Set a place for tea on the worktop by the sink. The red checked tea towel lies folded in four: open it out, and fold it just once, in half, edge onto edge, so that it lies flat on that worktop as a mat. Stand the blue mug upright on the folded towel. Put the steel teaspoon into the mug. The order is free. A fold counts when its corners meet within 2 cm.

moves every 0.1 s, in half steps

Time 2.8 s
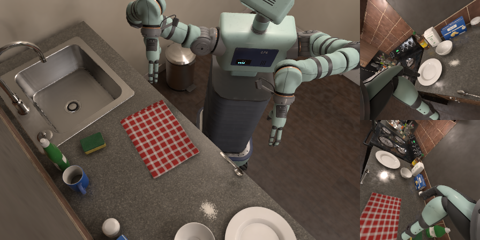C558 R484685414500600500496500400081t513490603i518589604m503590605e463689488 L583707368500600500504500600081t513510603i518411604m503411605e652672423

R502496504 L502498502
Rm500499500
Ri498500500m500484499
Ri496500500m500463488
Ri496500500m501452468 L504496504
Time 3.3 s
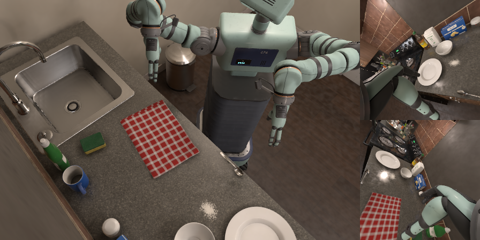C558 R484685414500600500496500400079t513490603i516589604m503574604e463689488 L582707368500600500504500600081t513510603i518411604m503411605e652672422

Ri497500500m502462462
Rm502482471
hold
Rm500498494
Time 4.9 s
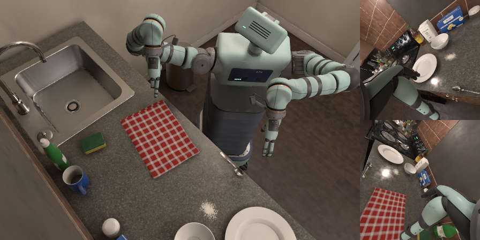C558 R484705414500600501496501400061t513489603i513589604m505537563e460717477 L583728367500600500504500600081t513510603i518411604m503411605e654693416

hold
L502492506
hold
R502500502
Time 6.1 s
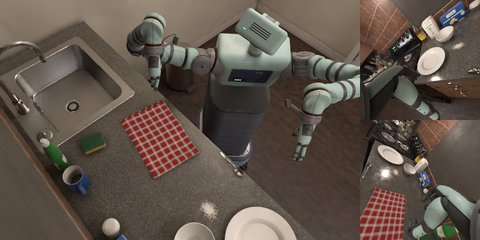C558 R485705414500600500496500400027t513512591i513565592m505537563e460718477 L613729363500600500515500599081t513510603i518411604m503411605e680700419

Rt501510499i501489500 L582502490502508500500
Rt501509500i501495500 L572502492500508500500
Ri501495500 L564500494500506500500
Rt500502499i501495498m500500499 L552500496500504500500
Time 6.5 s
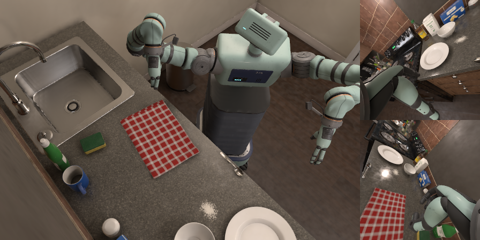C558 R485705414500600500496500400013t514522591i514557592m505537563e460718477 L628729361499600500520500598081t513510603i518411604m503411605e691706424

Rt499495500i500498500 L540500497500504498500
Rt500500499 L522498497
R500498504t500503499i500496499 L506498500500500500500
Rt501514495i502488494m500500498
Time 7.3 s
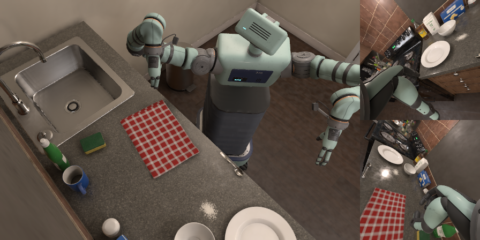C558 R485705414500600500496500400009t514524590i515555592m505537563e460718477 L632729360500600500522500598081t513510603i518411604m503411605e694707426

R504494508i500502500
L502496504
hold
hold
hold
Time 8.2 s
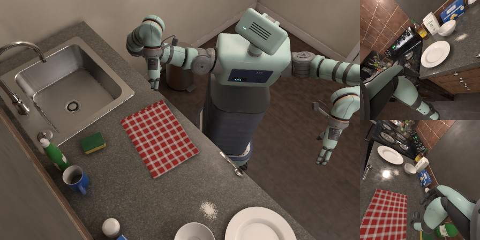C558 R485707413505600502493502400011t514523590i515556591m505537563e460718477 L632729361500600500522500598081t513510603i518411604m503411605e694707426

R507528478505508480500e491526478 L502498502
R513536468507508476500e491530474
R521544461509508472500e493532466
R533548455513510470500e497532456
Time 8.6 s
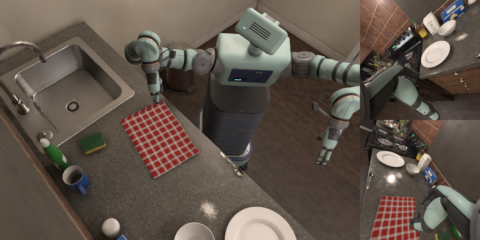C558 R489716405525596507488511401011t514523590i515556591m505537563e458724471 L632729360500600500522500598081t513510603i518411604m503411605e695707426

R546552447517510469500e500534446
R564554442519508469500e506534434
R586556439521506471500e514532424
R606556441523506473500e521522417
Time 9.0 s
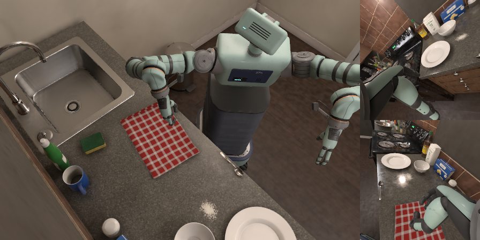C558 R502727393544588519487527405011t514523590i515556591m505537563e459731457 L632729360500600500522500598081t513510603i518411604m503411605e695707426

R624554446525504479500e531514413
R639552458528502485500e543502409
R649552467528504493500e553494408
R656552481526504501500e563474414
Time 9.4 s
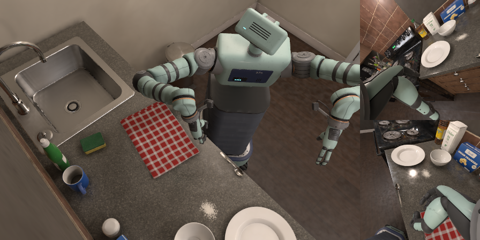C558 R536741383554576537488551415011t514523590i515556591m505537563e468731438 L632729360500600500522500598081t513510603i518411604m503411605e695707426

R654556497522506509500e574462420
R642558510519508517500e580452430
R623560518513510526500e586440441
R599562521507514530500e589434455 Le496500496
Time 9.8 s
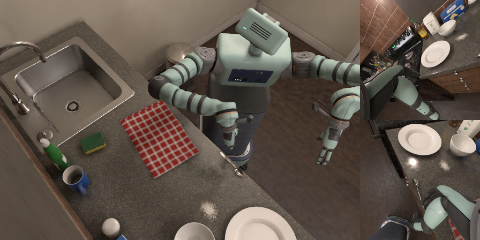C558 R566755385544578545474559423011t514523590i515556591m505537563e486720423 L632729360500600500522500598081t513510603i518411604m503411605e695707426

R573562522501518534500e593430469
R547562517495520536500e592428483
R520552507487522536500e586428497
R498542498483524535500e582432507
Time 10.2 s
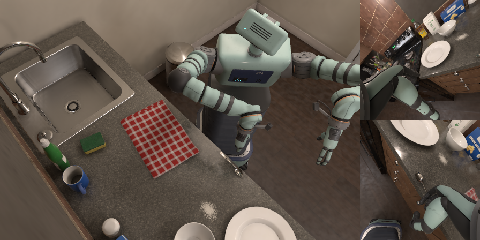C558 R574767387529588537450547427011t514523590i515556591m505537563e505703419 L632729360500600500522500598081t513510603i518411604m503411605e695707426

R480530491479526533500e575438516
R466516485477524531500e571440524
R457506481477522529500e565448526
R455496479477522525500e555458526
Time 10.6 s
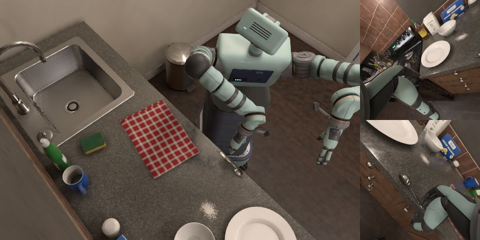C558 R566773382511598515427518434011t514523590i515556591m505537563e521690424 L632729360500600500522500598081t513510603i518411604m503411605e695707426

R457488479477518519500e545468525
R461484483480514515500e537474523
R470484489484512512500e531482517
R480488493490508508500e520490509
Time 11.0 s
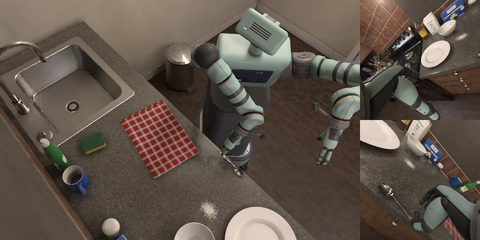C558 R558770378501600501419502441011t514523590i515556591m505537563e529683430 L632729360500600500522500598081t513510603i518411604m503411605e695707426

R488492496494504504500
hold
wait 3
R498498502
R496498502
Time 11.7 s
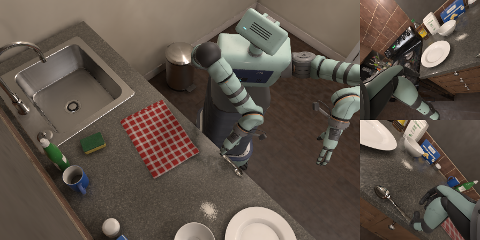C558 R557770377500600500419500442011t514523590i515556591m505537563e530682431 L632729360500600500522500598081t513510603i518411604m503411605e695707426

hold
hold
R496518502e493518480
R496538502500498500500e487532466
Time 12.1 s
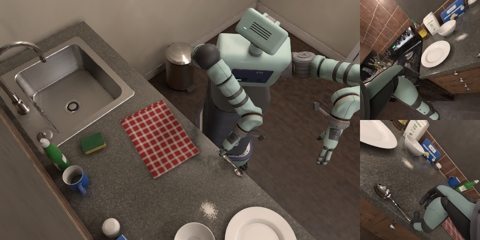C558 R557773377500600500419500442011t514523590i515556591m505537563e529683430 L632729361500600500522500598081t513510603i518411604m503411605e695707426

R496544502e491532468
R496544504500498500500e501526474
R496538504e505522480
R496530504e505520482
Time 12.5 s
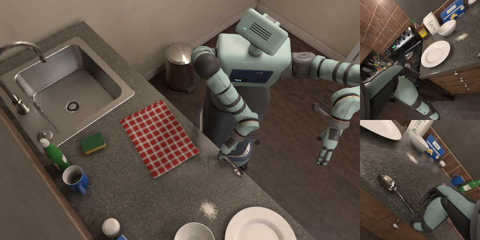C558 R556782377500600500420500441011t514523590i515556591m505537563e529689424 L632729360500600500522500598081t513510603i518411604m503411605e695707426

R498524502e506518484
R500516502e506512488
R498508502e502510492
Re500506496
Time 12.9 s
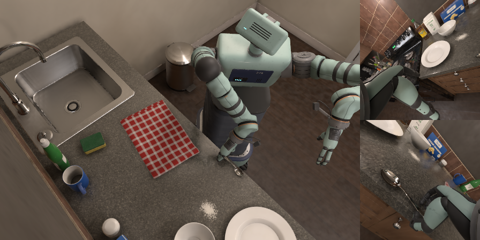C558 R556786377500600500420500440011t514523590i515556591m505537563e530691422 L632729360500600500522500598081t513510603i518411604m503411605e695707426

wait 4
R500500502i499500501
R500502502
hold
hold
Rt500505500i500496501
hold
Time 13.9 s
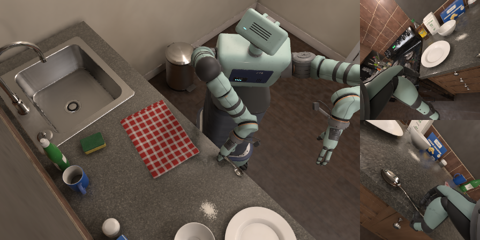C558 R556786377500600500420499441010t514524590i514555591m505537563e530691422 L632729361500600500522500598081t513510603i518411604m503411605e695707426

Ri501495500
R498500504i501495500
hold
Ri500496501
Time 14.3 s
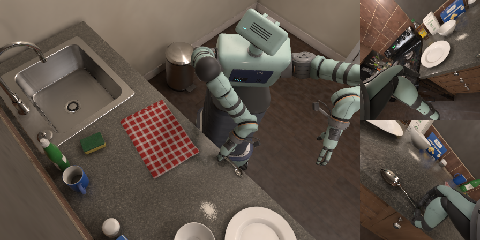C558 R556786377500600500420500441003t514528590i516550591m505537563e530691422 L632729360500600500522500598081t513510603i518411604m503411605e695707426

Rt500501500i500496501
Rt500502501i500496501
Rt500503500i500496500
R500502502t501500500i500499500
R500502502t501502498i501498498m500500498
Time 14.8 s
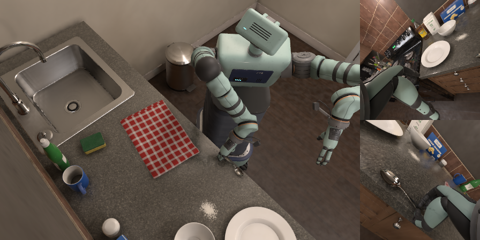C558 R556786377500600500420500441000t514529591i516546591m505537563e530691422 L632729361500600500522500598081t513510603i518411604m503411605e695707426

Rt501503498m500500497
R500500502i501497499
Rt500504499m500500497
Rm500500497
Ri500497499
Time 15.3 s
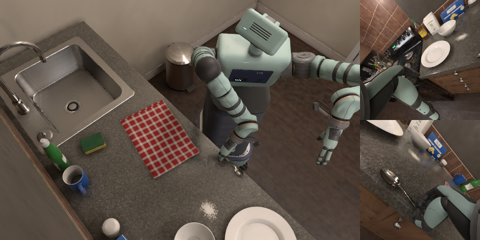C558 R556786377500600500420500441000t514530590i516546591m505537559e530691422 L632729360500600500522500598081t513510603i518411604m503411605e695707426

Rm500500497
R498490502
R498478502
R500460500502498500500
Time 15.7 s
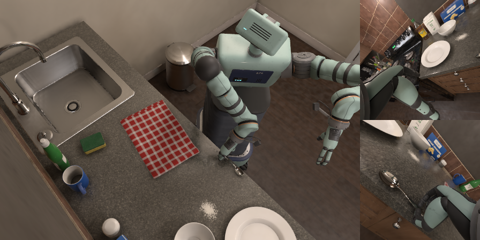C558 R556784377500600500420500441000t514530590i516546591m505537556e529690423 L632729360500600500522500598081t513510603i518411604m503411605e695707426

R502442498504496502500
R506424494506492506500
R510408486510490510500e488488512
R505400480514488512500t501505498i500496499m500500499e482496505
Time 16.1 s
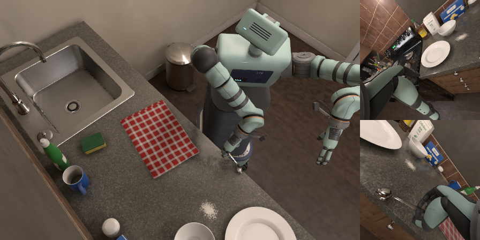C558 R558768375496600505423500436000t514530590i516546591m505537556e527685428 L632729361500600500522500598081t513510603i518411604m503411605e695707426

R491400478516484514500e478502501
R467410477517482518500e472506499
R435430478515484524500t501503499i501497499m500501498e466508499
R415452481511484524500
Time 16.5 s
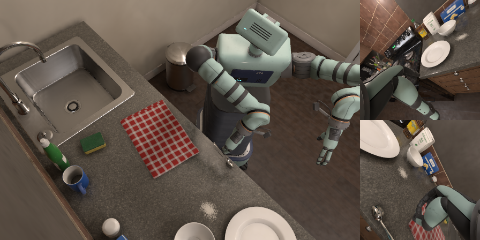C558 R553751371484598515430500428000t515533589i516543591m506537555e520685429 L632729360500600500522500598081t513510603i518411604m503411605e695707426

R440476490506490516500i501497499
Rt500503499
R498498502i500497498
R502498502500500500500t500504499
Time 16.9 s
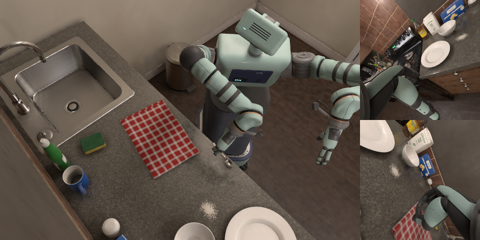C558 R542746369474595518435497424000t515533589i517542591m506538553e516686430 L632729360500600500522500598081t513510603i518411604m503411605e695707426

R502510514496504496500t500502499i500499499m500500501
R503530530492510490500t500496500i499506500m500499504
R507548542488514486500t500491501i498512501m500499507
R510558550486516484500t500490502i498512501m500500506
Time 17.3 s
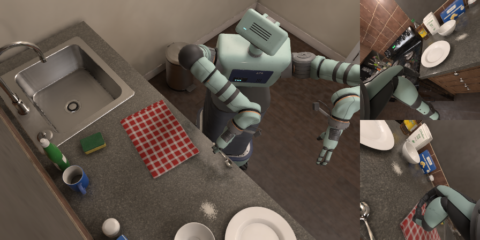C558 R544753374481597514430496429000t514531590i516547591m506537557e515685431 L632729360500600500522500598081t513510603i518411604m503411605e695707426

R510560552485518482500t500492501m500500505
R510556550487518482500t500496500m500500504
R509548544490514486500
R507540538490512488500i500501500
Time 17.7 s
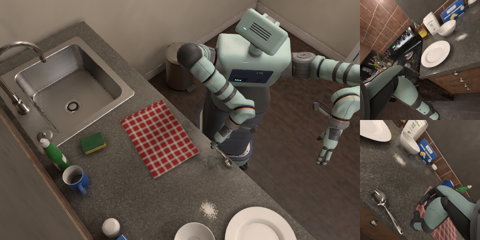C558 R547766384494600505421498438010t514523590i514555592m506537562e514685432 L632729360500600500522500598081t513510603i518411604m503411605e695707426

R505532530492510490500
R505526524494508492500
R502514516
R500502506500502498500
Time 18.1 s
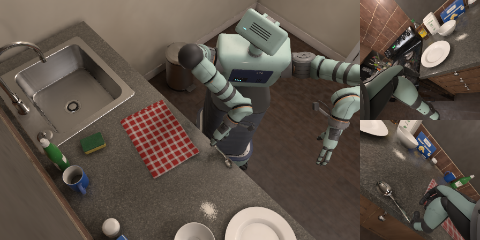C558 R548772389499600500418499443011t514523590i515556592m506537563e515685431 L632729360500600500522500598081t513510603i518411604m503411605e695707426

R498498502
R498498502
hold
R500514500
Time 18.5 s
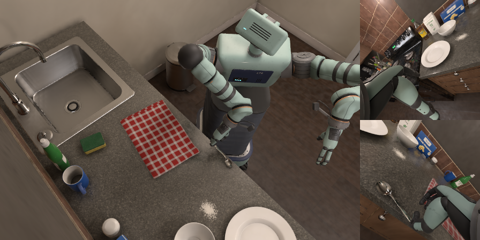C558 R548772389500600500418500443011t514523590i515556592m506537563e515685431 L632729360500600500522500598081t513510603i518411604m503411605e695707426

R502536498
R500546498498500498500e505532468
R500544500
R500534500
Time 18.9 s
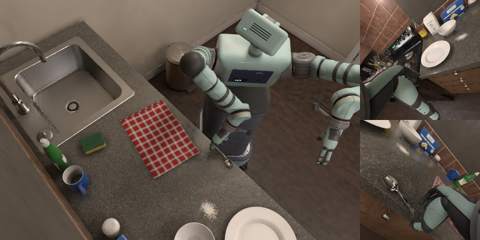C558 R548782388500600500418500443011t514523590i515556592m506537563e516690426 L632729360500600500522500598081t513510603i518411604m503411605e695707426

R498524502
R498514504
R500502502500498500500
R500498502
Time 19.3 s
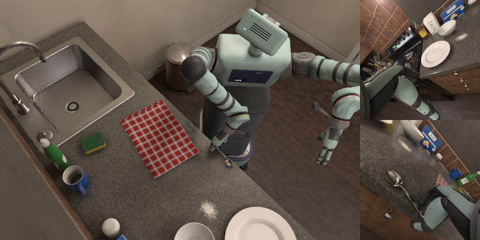C558 R548786388500600500418500443011t514523590i515556592m506537563e517692424 L632729361500600500522500598081t513510603i518411604m503411605e695707426

hold
Rt500501500i500499500
Rt500505500i500495500
hold
Ri500495500
